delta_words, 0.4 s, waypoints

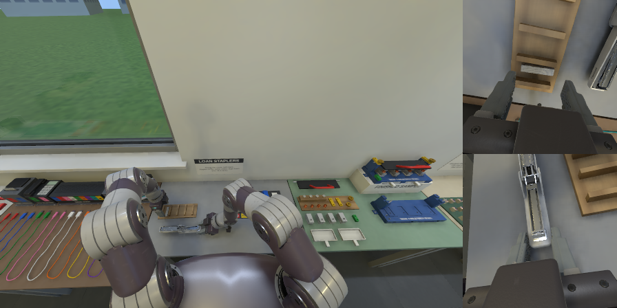R -167 875 309, -73 68 -1, -2 -1 100, 33. L -380 832 401, 0 100 0, 5 0 -100, 68. Base. Camera 894, 0 70 71, 100 0 0

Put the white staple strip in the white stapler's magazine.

R down 1 tipaway 0 close 33 L right 1 down 37 away 5 tipaway 0 B500500500
